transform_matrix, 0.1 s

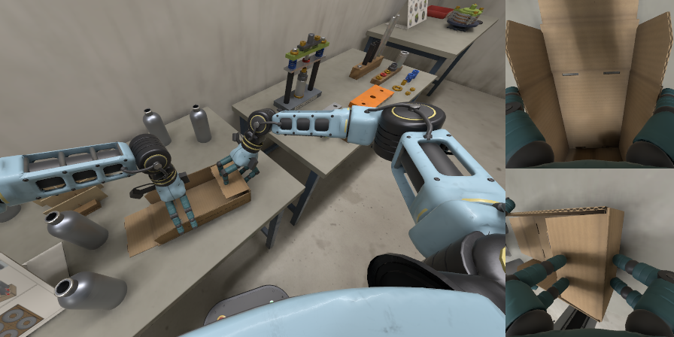R 484 -60 61, -10 47 -88, 18 -86 -48, 57, tips 19 -37 119, 19 36 119, -19 37 119, -19 -37 119. L 445 110 56, 0 0 -100, 99 16 0, 112, tips 19 93 114, 19 -92 114, -19 -95 112, -19 94 113. Base. Camera 125 -22 573, 59 -17 -79, -28 -96 0
right matrix: 0.978 0.179 -0.104 0.484 0.207 -0.857 0.471 -0.060 -0.005 -0.483 -0.876 0.061; gripper: 0.057; thumb: 0.019 -0.037 0.119; index: 0.019 0.036 0.119; middle: -0.019 0.037 0.119; ring: -0.019 -0.037 0.119
left matrix: -0.160 0.987 -0.004 0.445 0.987 0.160 -0.003 0.110 -0.002 -0.004 -1.000 0.056; gripper: 0.112; thumb: 0.019 0.093 0.114; index: 0.019 -0.092 0.114; middle: -0.019 -0.095 0.112; ring: -0.019 0.094 0.113
base: 0.000 0.000 0.000

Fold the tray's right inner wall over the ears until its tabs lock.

right matrix: 0.978 0.197 -0.062 0.484 0.207 -0.938 0.278 -0.059 -0.003 -0.285 -0.958 0.050; thumb: 0.019 -0.036 0.119; index: 0.019 0.037 0.119; ring: -0.019 -0.038 0.120
left matrix: -0.156 0.988 -0.005 0.446 0.988 0.156 -0.002 0.110 -0.001 -0.005 -1.000 0.055; thumb: 0.019 0.095 0.113; index: 0.019 -0.093 0.114; middle: -0.019 -0.095 0.113; ring: -0.019 0.096 0.111
